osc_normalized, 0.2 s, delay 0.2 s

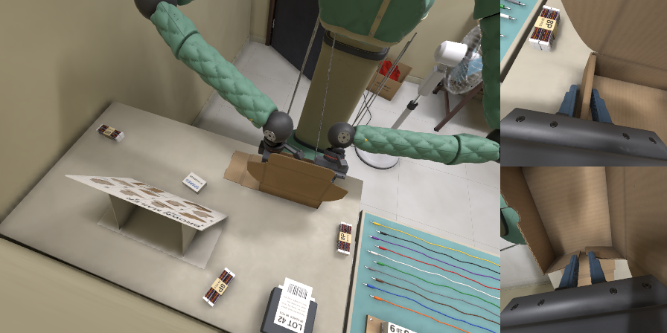R 613 -77 868, 0 1 -100, 99 17 1, 19. L 597 119 827, 65 10 -75, 15 -99 0, 26. Base. Camera 1101 50 1641, -50 -20 -84, -45 89 5

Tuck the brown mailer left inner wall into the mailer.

[-0.001, -0.002, 0.064, 0.000, 0.000, 0.000, 0.61, -0.006, 0.011, -0.001, 0.098, 0.027, 0.009, 0.52, 0.000, 0.000, 0.000]
